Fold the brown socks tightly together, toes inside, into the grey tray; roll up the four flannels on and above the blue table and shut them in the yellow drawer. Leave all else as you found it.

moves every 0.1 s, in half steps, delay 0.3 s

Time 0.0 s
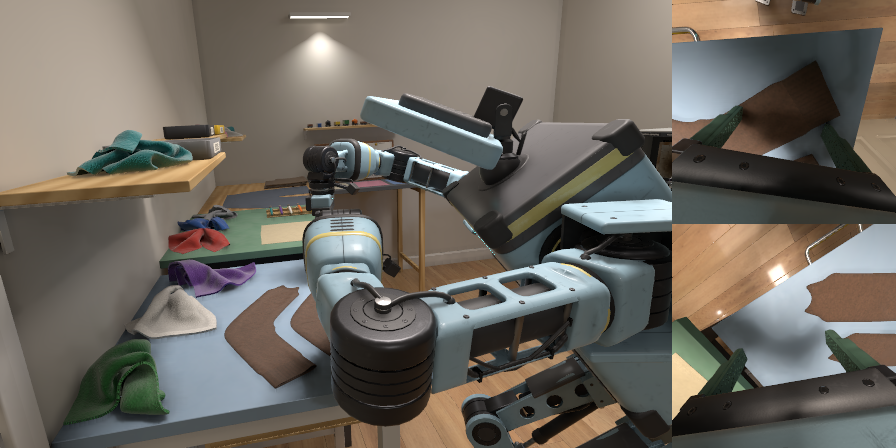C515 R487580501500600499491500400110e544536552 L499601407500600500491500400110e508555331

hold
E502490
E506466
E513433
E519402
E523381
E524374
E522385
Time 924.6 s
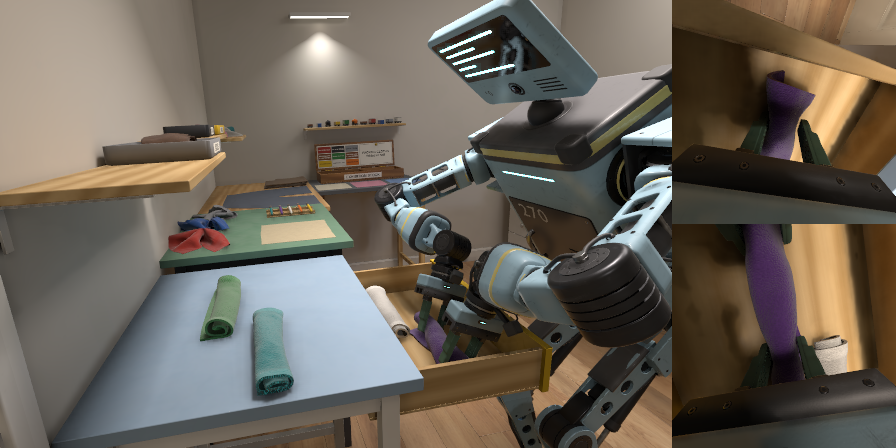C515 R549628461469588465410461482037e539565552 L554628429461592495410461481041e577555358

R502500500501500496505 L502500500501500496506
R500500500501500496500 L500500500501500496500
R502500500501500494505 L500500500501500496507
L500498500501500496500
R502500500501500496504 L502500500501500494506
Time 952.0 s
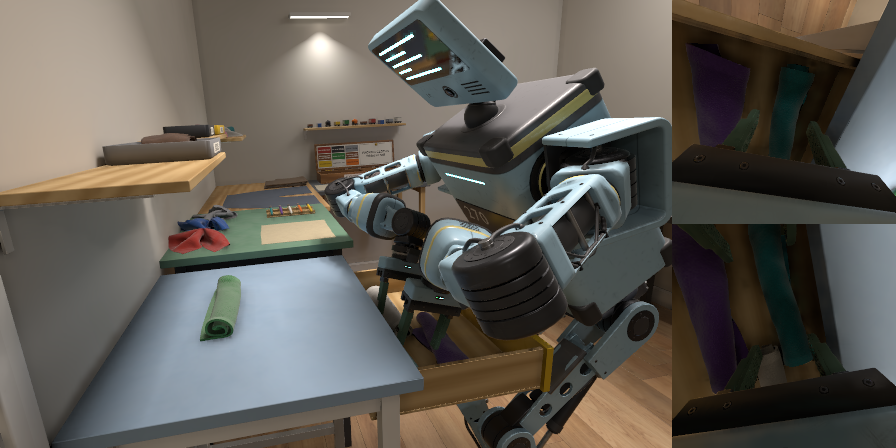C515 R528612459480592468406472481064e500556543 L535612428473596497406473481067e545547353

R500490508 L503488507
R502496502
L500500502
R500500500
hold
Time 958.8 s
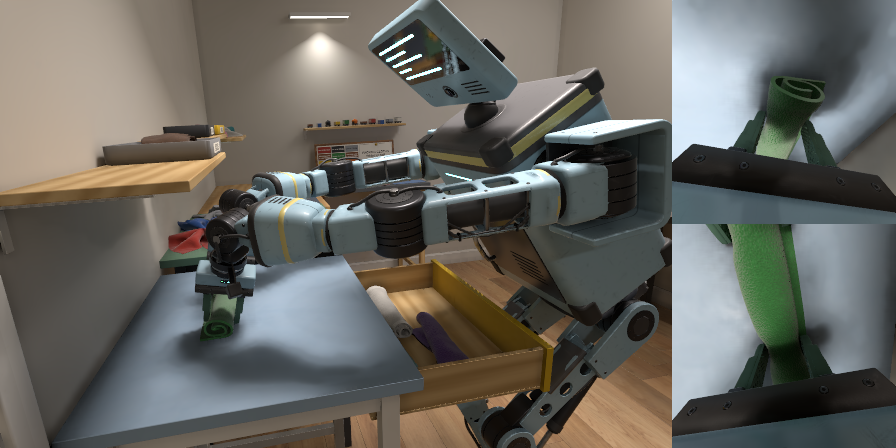C515 R427600467479597487405477480043e497540525 L433600436474594521405478480044e522542404

R500502500500500498495 L500502500500500500492
hold
R500502500500500500493 L500502500500500500495
R500502500 L500502500
R500504500500500500493 L500504500498500500492
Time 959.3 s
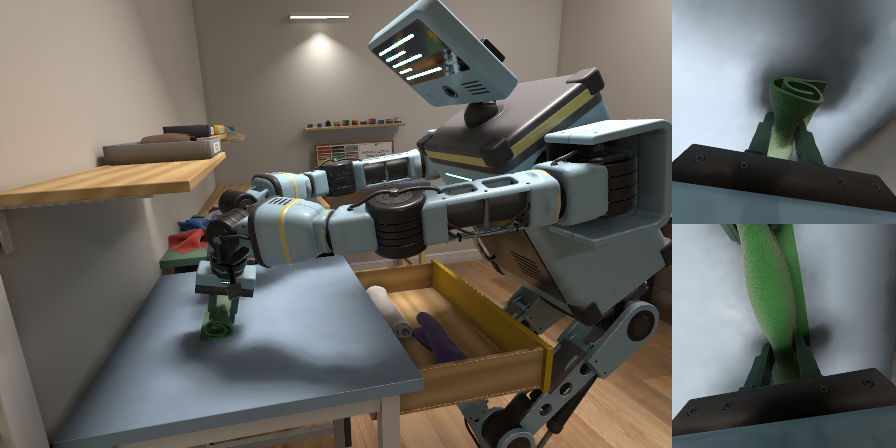C515 R427600467480597487405478480030e497540525 L433600436474594521405478480029e522542404

hold
R500502500500500500497 L500504498500500500496
hold
R500504502
hold
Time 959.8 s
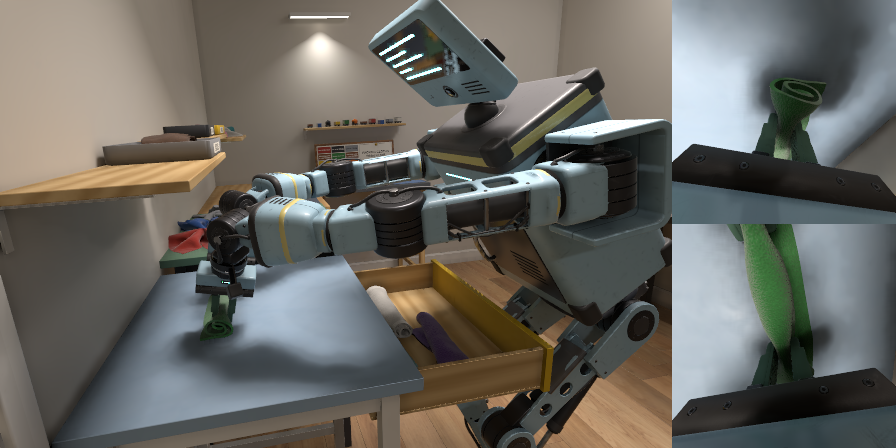C515 R427601467480597487405478480017e497540525 L433600437473594521405477480018e522542404

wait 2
R500500500 L500502498
R500492500 L502494498
R504480503 L506484499
R509466504 L512470500498500498496e501480474
R515458507502500498500 L518460504498500498509e500474467
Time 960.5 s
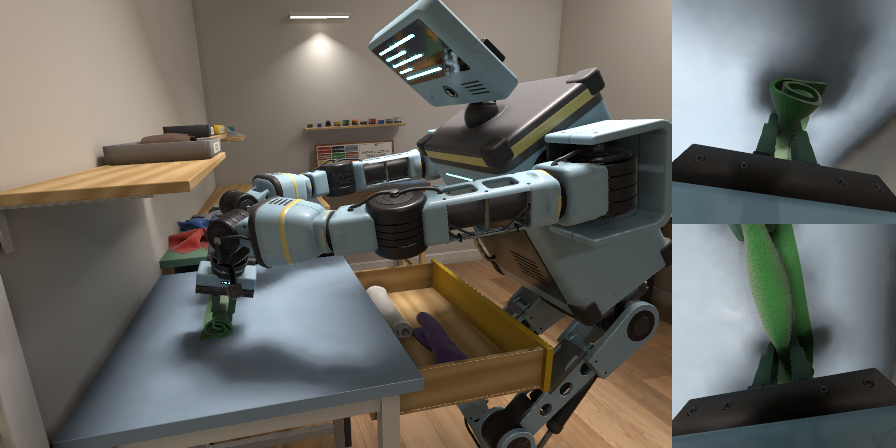C515 R428600467480597487405477480017e497540525 L433600437473594521405477480018e522542403

R511472506 L514472503
hold
hold
R500500500500500500496 L500500500500500500491
L500500500500500500491
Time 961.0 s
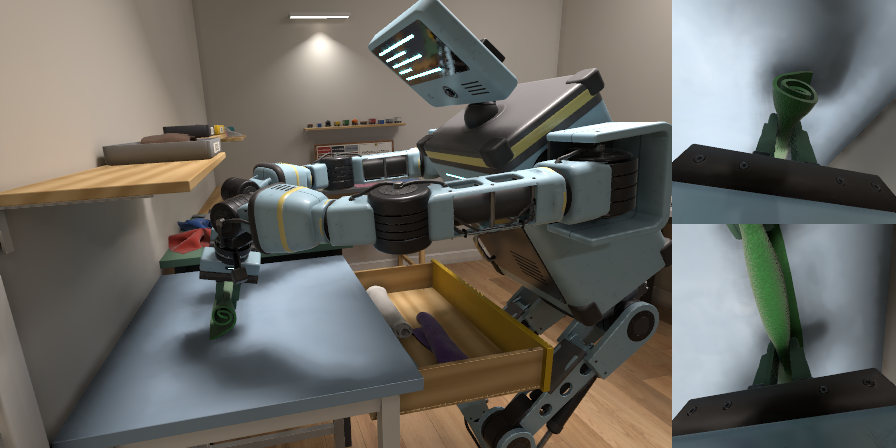C515 R430593468480597488404478480016e496536529 L437593437474595520404478480018e522539397

R500500500500500500496 L500500500500500500497
hold
hold
hold
R507494506 L507494504
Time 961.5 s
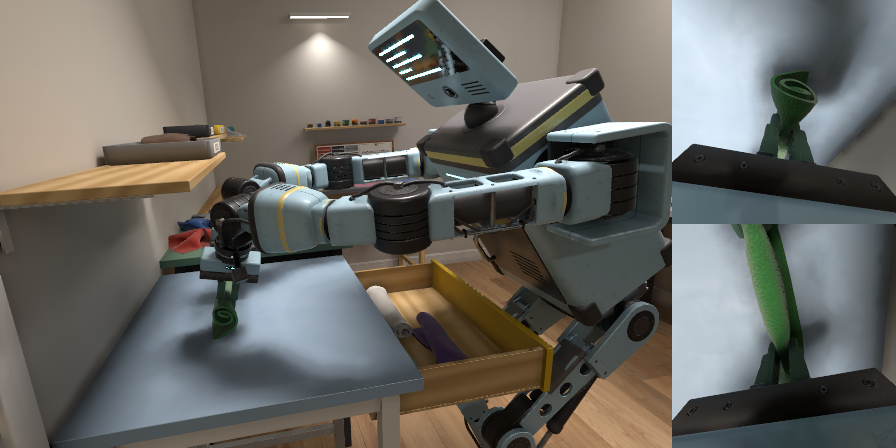C515 R430593468481597488404478480014e496536529 L436593437474595520404478480014e522539397

R514486511 L514486511
R521478518500500498500 L521478518500500498500
R528474524501500496500 L528474522501500496500
R533476527501500496500 L532474525501500496500
R536480526501500496500 L534478525501500496500
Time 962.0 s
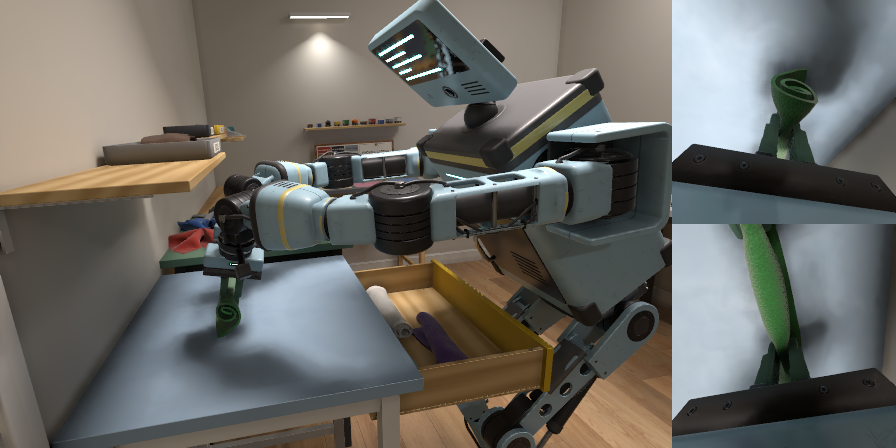C515 R432591470481597488404479480014e496536532 L439591439475595520404479480014e522538395

R535484528501500496500 L535484528
R535488528501500496500 L537488528503502496500
R539492528501500494500 L537492528503502495500
R539496528502500492500 L539496528502500492500e501492494
R539498528502500492500 L539498528502500492500
